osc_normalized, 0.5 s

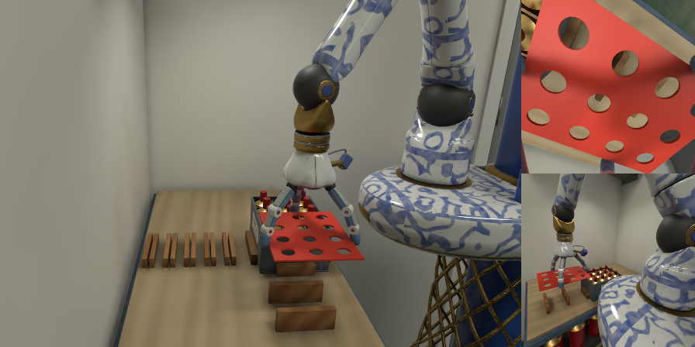R 392 177 151, 0 1 -100, 0 100 1, 142, tips 0 -88 142, 78 44 142, -78 44 141. Base. Camera 583 880 485, -14 -94 -31, -99 14 4

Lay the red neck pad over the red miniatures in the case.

[-0.036, -0.744, 0.002, -0.016, 0.011, -0.001, -1.00, 0.000, 0.000, 0.000, 0.000, 0.000, 0.000, 0.000, 0.000, 0.000, 0.000, 0.000, 0.000]
